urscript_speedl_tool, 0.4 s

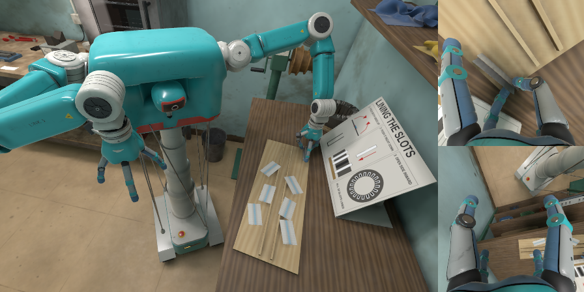R -196 421 322, 0 100 0, 95 0 31, 126, tips 0 -73 123, 72 0 123, 0 72 123, -72 0 123. L 413 679 678, -2 100 -4, -96 -1 27, 9, tips 0 12 122, 92 0 112, 0 -10 122, -92 0 112. Base. Camera 1605, 2 71 71, 100 -3 0

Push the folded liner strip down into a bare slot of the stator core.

speedl(in_tool([0.000, 0.000, 0.000, 0.00, 0.00, 0.00]), a=5) # right
rq_move(0) # right
set_thumb([0.000, 0.000, 0.000]) # right
set_index([0.000, 0.000, 0.000]) # right
set_middle([0.000, 0.000, 0.000]) # right
set_ring([0.000, 0.000, 0.000]) # right
speedl(in_tool([0.001, 0.001, -0.003, 0.00, 0.00, 0.00]), a=5) # left
rq_move(243) # left
set_thumb([0.000, 0.000, 0.000]) # left
set_index([-0.006, 0.000, 0.004]) # left
set_middle([0.000, 0.000, 0.000]) # left
set_ring([0.012, 0.000, 0.008]) # left
set_base([0.000, 0.000, 0.000])
